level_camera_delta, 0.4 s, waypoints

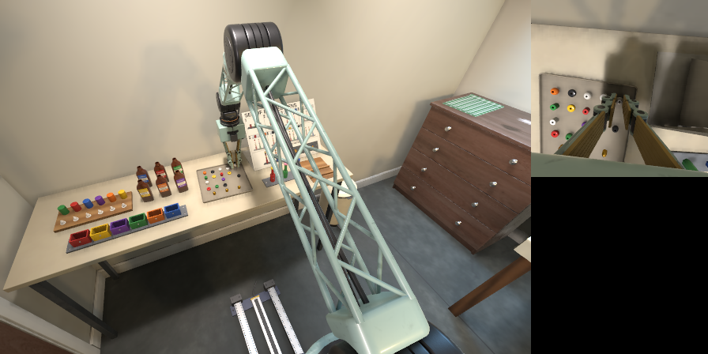R -162 767 965, 0 100 0, 94 0 34, 17. Camera 803, 0 67 74, 100 0 0

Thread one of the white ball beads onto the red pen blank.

R530453470500500500496
